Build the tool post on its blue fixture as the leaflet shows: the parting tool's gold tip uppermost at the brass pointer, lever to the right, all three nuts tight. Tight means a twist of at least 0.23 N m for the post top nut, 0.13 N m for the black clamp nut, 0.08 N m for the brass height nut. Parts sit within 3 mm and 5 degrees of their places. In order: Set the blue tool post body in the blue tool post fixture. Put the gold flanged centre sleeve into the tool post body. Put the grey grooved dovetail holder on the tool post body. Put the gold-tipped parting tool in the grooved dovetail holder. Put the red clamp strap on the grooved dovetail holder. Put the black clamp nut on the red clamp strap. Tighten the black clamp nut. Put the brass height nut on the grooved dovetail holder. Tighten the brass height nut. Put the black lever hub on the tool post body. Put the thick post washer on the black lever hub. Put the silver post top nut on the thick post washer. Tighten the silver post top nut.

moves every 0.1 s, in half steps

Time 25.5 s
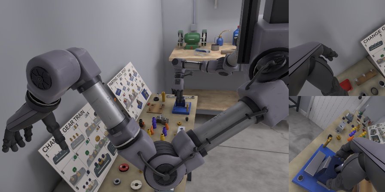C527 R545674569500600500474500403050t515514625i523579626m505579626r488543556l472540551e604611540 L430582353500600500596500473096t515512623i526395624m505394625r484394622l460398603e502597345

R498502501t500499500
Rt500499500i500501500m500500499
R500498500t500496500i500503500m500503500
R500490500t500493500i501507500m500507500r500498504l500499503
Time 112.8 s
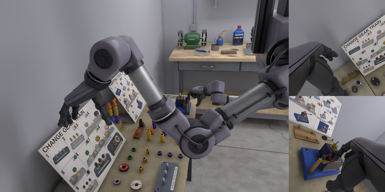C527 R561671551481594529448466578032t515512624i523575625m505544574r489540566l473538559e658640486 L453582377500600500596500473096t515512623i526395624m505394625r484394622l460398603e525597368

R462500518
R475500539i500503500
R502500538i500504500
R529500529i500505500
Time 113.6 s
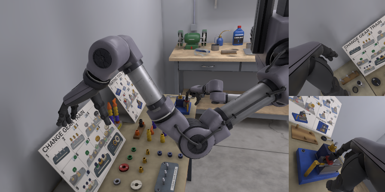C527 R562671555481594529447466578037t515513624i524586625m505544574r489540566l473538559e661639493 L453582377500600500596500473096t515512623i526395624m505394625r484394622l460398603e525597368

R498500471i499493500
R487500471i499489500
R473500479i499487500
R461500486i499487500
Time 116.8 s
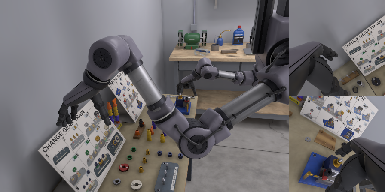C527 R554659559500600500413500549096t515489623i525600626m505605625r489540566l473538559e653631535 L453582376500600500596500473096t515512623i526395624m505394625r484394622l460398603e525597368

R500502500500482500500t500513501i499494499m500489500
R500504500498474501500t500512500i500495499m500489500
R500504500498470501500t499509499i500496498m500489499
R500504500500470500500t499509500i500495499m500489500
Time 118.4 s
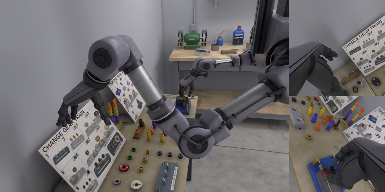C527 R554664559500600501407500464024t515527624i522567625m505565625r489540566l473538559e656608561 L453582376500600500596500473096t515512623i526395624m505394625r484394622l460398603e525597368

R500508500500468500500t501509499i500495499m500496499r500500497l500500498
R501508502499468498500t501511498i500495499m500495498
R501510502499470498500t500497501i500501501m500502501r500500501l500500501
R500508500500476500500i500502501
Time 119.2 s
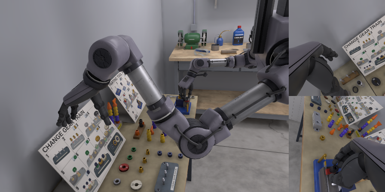C527 R554667559500600500421500438022t515528624i522565626m505565625r489540566l473538560e650611560 L453582376500600500596500473096t515512623i526395624m505394625r484394622l460398603e525597368

R500500500
Rt500502500i500496499m500498500
R502498499t500505500i499493499m500495500
R501498497
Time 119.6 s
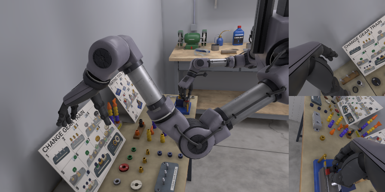C527 R554667559500600500421500438015t515531624i522562625m505562625r489540566l473538560e650611560 L453582376500600500596500473096t515512623i526395624m505394625r484394622l460398603e525597368

Rt500504500i500501500m500495500
Rt500502500m500495500
Rt500499500m500495500
Rt501507498i500495499m500497498l500500499
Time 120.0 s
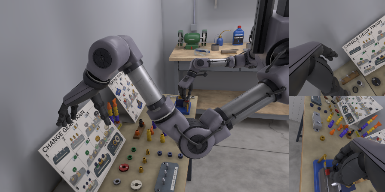C527 R554667559500600500421500438014t515532625i522563625m505558626r489540566l473538560e650611560 L453582376500600500596500473096t515512623i526395624m505394625r484394622l460398603e525597368

Rt501515495i499491498m500494496r500500497l500500497
Rt502520493i499490497m500492495
Rt502520493i499490497m500491496r500500497l500500497
Rt503522491i499489496m500490495r500500497l500500498
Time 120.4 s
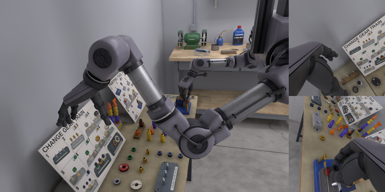C527 R554667559500600500421500438010t515535624i522561625m505558625r489540563l473538557e650611560 L453582376500600500596500473096t515512623i526395624m505394625r484394622l460398603e525597368

Rl500500498
R504500502i499488496m500490495r500500497l500500498
R505500504r500501497l500500498
R509498506t503522492m500489495l500501498
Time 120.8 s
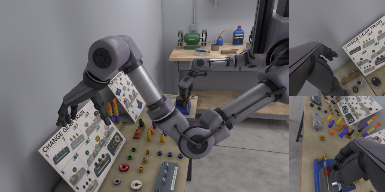C527 R554667559500600500421500438009t515536623i522561625m505558625r488541559l473538554e651610561 L453582376500600500596500473096t515512623i526395624m505394625r484394622l460398603e525597368

R509500506500504500500t503524490i499485495m500487494r500501498l500501498
R508500505500518500500t504527488i499483494m500485493r500501498l500501498
R505500504500530500500t504529486i498481492m500484491
R505500501499536498500r500501499l500501499
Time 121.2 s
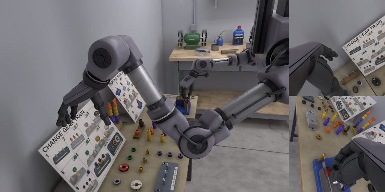C527 R555667560499600500413499450008t515537623i522562626m505558625r488542557l473539552e654607562 L453582376500600500596500473096t515512623i526395624m505394625r484394622l460398603e525597368

R504500500501536497500t504528487r500501499
R504500500502536499500r500501499l500501499
R503500498500536500500
R503498498500538500500
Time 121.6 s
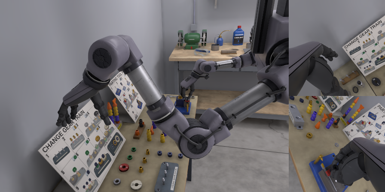C527 R555667559500600499403500474008t515537623i522562625m505558625r488543556l472540551e658608560 L453582376500600500596500473096t515512623i526395624m505394625r484394622l460398603e525597368

R503498498500534500500
hold
R503498498500506500500
hold
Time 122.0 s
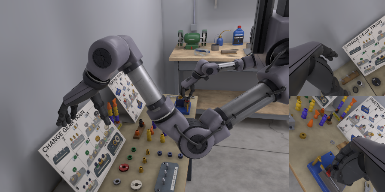C527 R555667559499600500401499486008t514537623i522562625m505558625r488543556l472540551e660611557 L452582376500600500596500473096t515512623i526395624m505394625r484394622l460398603e525597368

hold
R503500498502514499500
R505500497502526499500
R504498495499532498500
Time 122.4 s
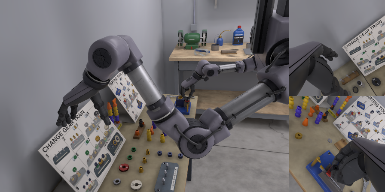C527 R555667559499600500400499497008t514537623i522562625m505558625r488543556l472540551e661614554 L452582376500600500596500473096t515512623i526395624m505394625r484394622l460398603e525597368

R504500495499532498500
R504500495500534500500
R504498495500530500500
R504498495499520498500
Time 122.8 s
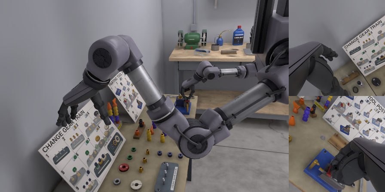C527 R555667559499600500402499519008t514537623i522562625m505558625r488543556l472540551e661621546 L452582376500600500596500473096t515512623i526395624m505394625r484394622l460398603e525597368

hold
hold
R503500493500514500500
R503500493500526500500t507527487i498480492m500483491
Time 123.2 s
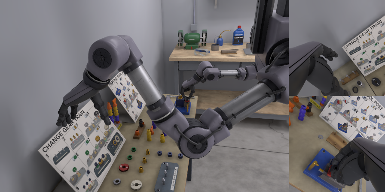C527 R555667559500600500404499526008t513537623i522561625m505559625r488543556l472540551e660623543 L453582377500600500596500473096t515512623i526395624m505394625r484394622l460398603e525597368

R504500491500532500500
R502500492499532498500
R502500492499534498500
R502500492499532498500
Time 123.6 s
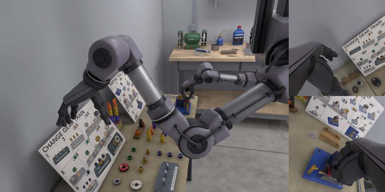C527 R555667558500600500412500548008t514537623i522562625m505559625r488543556l472540551e657631532 L452582377500600500596500473096t515512623i526395624m505394625r484394622l460398603e525597368

R504500491500520500500
hold
hold
R503500493
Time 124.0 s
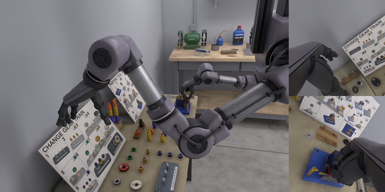C527 R555667558499600501415499552008t514537623i522562626m505559625r488543556l472540551e655634528 L452582377500600500596500473096t515512623i526395624m505394625r484394622l460398603e525597368

R503500493499504498500
R503500493497514499500
R504500491497526499500t507526488
R504500491499532498500
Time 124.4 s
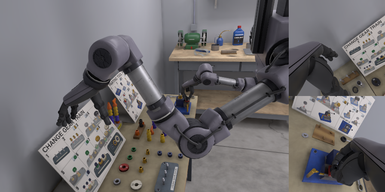C527 R555667558499600500422499562008t514537623i522562626m505559625r488543556l472540551e653636524 L452582377500600500596500473096t515512623i526395624m505394625r484394622l460398603e525597368

R501500490499532498500
R501500490499532498500
R501500490499530498500
R501500490497522499500
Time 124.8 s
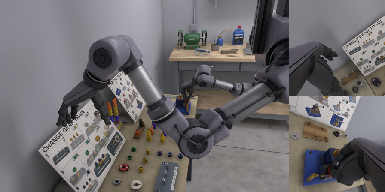C527 R555667558500600501437500577008t514537623i522562626m505559625r488543556l472540551e646641514 L453582377500600500596500473096t515512623i526395624m505394625r484394622l460398603e525597368

hold
hold
hold
R501500490499510498500
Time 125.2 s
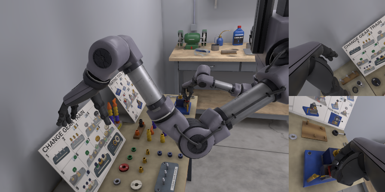C527 R555667558500600500438500579008t514537623i522562626m505559625r488543556l472540551e645641513 L453582377500600500596500473096t515512623i526395624m505394625r484394622l460398603e525597368

R500500488500518500500
R500500488498522501500
R501500490497522499500
R501500490497516499500t508525489i498478491m500482490
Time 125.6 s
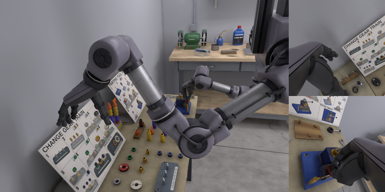C527 R554667558500600500449499586008t514538623i522562626m505559625r488543556l472540551e640643509 L453582377500600500596500473096t515512623i526395624m505394625r484394622l460398603e525597368

hold
R503500489499502498500
hold
hold
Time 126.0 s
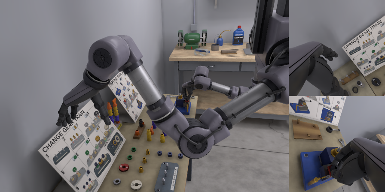C527 R554667558500600501451499587008t514538623i522562626m505559625r488543556l472540551e639643507 L453582377500600500596500473096t515512623i526395624m505394625r484394622l460398603e525597368

R501502497500500500500
hold
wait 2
R501500497500500500500
hold
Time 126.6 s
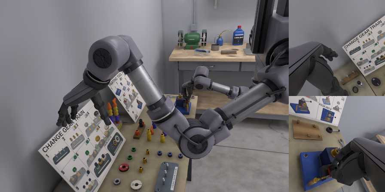C527 R554667558500600502451498587008t514537624i522561625m505558625r488543556l472540551e639643508 L453582376500600500596500473096t515512623i526395624m505394625r484394622l460398603e525597368

hold
Rt509526488m500484491
R500500500500500500500
hold
R501500497
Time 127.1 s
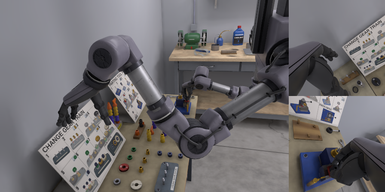C527 R554667558500600502450498587008t516536624i522561625m505557625r488543556l472540551e640643508 L453582376500600500596500473096t515512623i526395624m505394625r484394622l460398603e525597368

hold
hold
R502500492497504499500t504515495i499488496m500491496
R504498488495506499500t500501500i500499500m500499500
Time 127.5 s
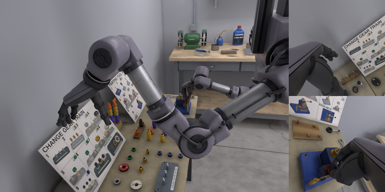C527 R554667558500600501451499587009t516537624i522563626m505558625r488543556l472540551e640643508 L453582377500600500596500473096t515512623i526395624m505394625r484394622l460398603e525597368

Rt500499500i500501500m500500499
R503500489m500499499
R502502492t500498500i500498499m500497498
Rt500498500i500498499m500497498
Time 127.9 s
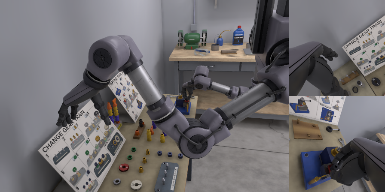C527 R555666557500600500452500588015t516535624i522567626m505564626r488543556l472540551e639643507 L453582377500600500596500473096t515512623i526395624m505394625r484394622l460398603e525597368

Rt500495500i500500499m500499498
R501502495500496500500t500494501i500500499m500501498r500498504l500498504
R501502497500484500500r500499505l500499504
R502500499500466500500i500498499r500499505l500499505
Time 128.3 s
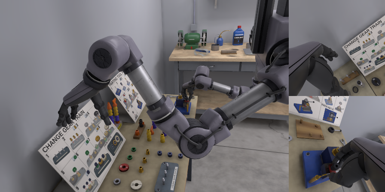C527 R555667557500600500446500584023t516530624i522569626m505567625r488541560l473539554e640643508 L453582376500600500596500473096t515512623i526395624m505394625r484394622l460398603e525597368

R501500502500444500500t499498500r500499506l500499505
R502500503498428501500r500499505
R500500504498422501500i500498499r500499504l500499503
R499500503498420501500i500498499m500498500
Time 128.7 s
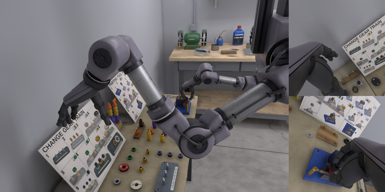C527 R555667558501600501412500547023t515528624i522567625m505566625r489540565l473537559e654635527 L453582376500600500596500473096t515512623i526395624m505394625r484394622l460398603e525597368

R498500501498422501500
R499498503498420501500
R499498503498418501500i500500501
R498500504497420499500i500499501
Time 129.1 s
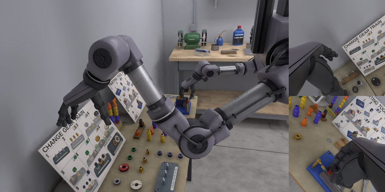C527 R555667558500600501400501491023t515528624i522566625m505565625r489540566l473537559e660617550 L453582376500600500596500473096t515512623i526395624m505394625r484394622l460398603e525597368

R497500502497420499500
R496498500498422501500
R497498499498436501500
R497498499498452501500m500501500
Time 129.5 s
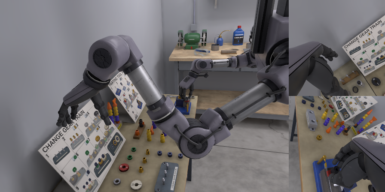C527 R554667558500600500417500444022t515528624i522565625m505564625r489540566l473537559e653610560 L453582376500600500596500473096t515512623i526395624m505394625r484394622l460398603e525597368

R498500501497474499500
hold
hold
hold
R499500503501500502500t500502500i500499500m500499500
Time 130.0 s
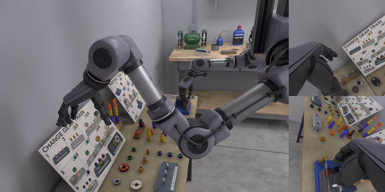C527 R554667558500600499421500438022t515528624i522565625m505565625r489540566l473537559e650611560 L453582376500600500596500473096t515512623i526395624m505394625r484394622l460398603e525597368

R499500505503500501500t500505500i500496500m500496500
Ri500496500
Rt500505500i500495500m500496500
Rt500504500i500495500m500496500
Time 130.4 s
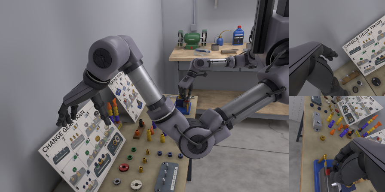C527 R554667559500600500421500438013t515533625i522561626m505561625r489540566l473537559e650611560 L453582376500600500596500473096t515512623i526395624m505394625r484394622l460398603e525597368

Rt500499500i500500499m500496500
Ri500501499m500495500
Rt501509498i500495499m500498499
Rt502521493i499488497m500493496r500500497l500500498
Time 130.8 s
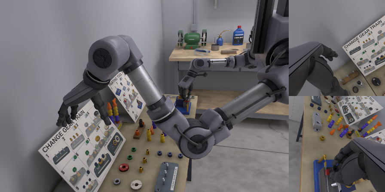C527 R554667559500600500421500438011t515533625i522561625m505559625r489540566l473537559e650611560 L453582376500600500596500473096t515512623i526395624m505394625r484394622l460398603e525597368

Rt503526490i499486496m500490494
Ri499486495r500500497l500500497
R504500502m500490495r500500497
R508500505t503524490i499485495l500500498
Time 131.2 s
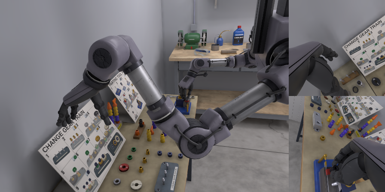C527 R554667559500600500421500438009t514535624i522560626m505559625r489540561l473537556e651611560 L453582376500600500596500473096t515512623i526395624m505394625r484394622l460398603e525597368

R509500506t504526489i499484494m500488494r500500497l500500498
R509500506500502500500t504528487i498482493m500486493r500501497l500500498
R506500506500514500500t505530486i498480492m500484492l500501498
R507500503500528500500r500501498l500501498
